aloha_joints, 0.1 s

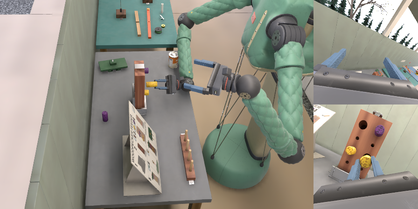R joints 49 26 -100 104 -63 -80 69, 686 77 142, 94 22 25, 2 -79 61, 31. L joints 7 56 42 118 -86 62 0, 615 617 691, 89 -45 -7, -43 -88 22, 110. Torso joints 850. Camera 856 1574 1527, -8 -69 -72, -100 8 4
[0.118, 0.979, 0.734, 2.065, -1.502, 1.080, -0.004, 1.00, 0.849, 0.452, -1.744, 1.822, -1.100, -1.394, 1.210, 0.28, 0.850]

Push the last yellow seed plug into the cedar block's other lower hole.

[0.118, 0.979, 0.734, 2.065, -1.502, 1.080, -0.003, 1.00, 0.860, 0.448, -1.753, 1.804, -1.127, -1.378, 1.212, 0.24, 0.850]
